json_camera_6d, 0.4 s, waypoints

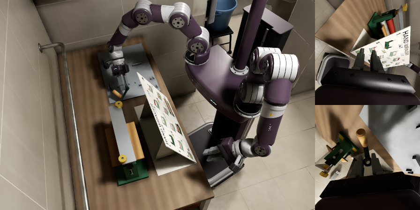R -178 -95 1423, 22 96 17, 34 -24 91, 25. L 205 202 1058, -71 28 64, -51 -84 -20, 22. Base. Camera 1170, -3 -60 -80
{"right": {"position": [-0.178, -0.095, 1.423], "rotation": [-0.914, 0.140, 0.380, 0.341, -0.241, 0.909], "gripper": 0.025}, "left": {"position": [0.205, 0.202, 1.058], "rotation": [-0.483, 0.470, -0.739, -0.511, -0.836, -0.199], "gripper": 0.022}, "base": [0.000, 0.000, 0.000]}

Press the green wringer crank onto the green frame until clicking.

{"right": {"position": [-0.200, -0.046, 1.394], "rotation": [-0.671, 0.012, 0.742, 0.711, -0.274, 0.647], "gripper": 0.014}, "left": {"position": [0.205, 0.201, 1.058], "rotation": [-0.483, 0.470, -0.739, -0.510, -0.837, -0.199], "gripper": 0.022}, "base": [0.000, 0.000, 0.000]}
